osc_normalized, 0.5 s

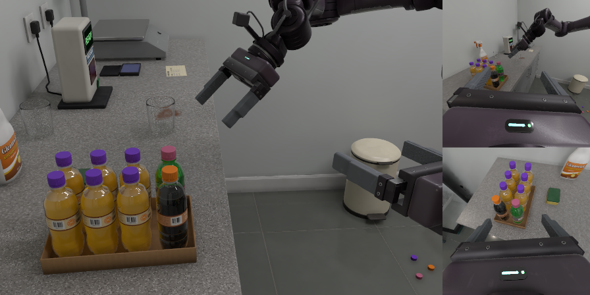R 608 -8 237, 71 29 -65, 38 -93 0, 110. L 424 308 302, 42 -90 -7, -90 -41 -11, 110. Camera 655 788 578, -6 -88 -47, -100 7 0

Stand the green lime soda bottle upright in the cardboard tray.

done
